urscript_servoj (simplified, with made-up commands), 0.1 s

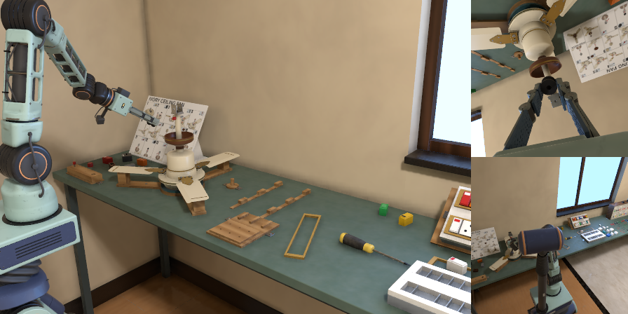R joints -2 8 32 128 -101 34 -52, 563 168 299, 84 -6 -54, 13 99 10, 31. Torso joints 323. Base. Camera -428 -1174 689, 69 65 -31, 68 -74 -3
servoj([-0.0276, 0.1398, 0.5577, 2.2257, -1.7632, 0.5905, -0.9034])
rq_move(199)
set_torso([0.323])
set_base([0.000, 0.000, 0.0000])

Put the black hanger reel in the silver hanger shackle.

servoj([-0.0071, 0.1373, 0.5292, 2.2019, -2.0515, 0.6387, -0.7751])
rq_move(207)
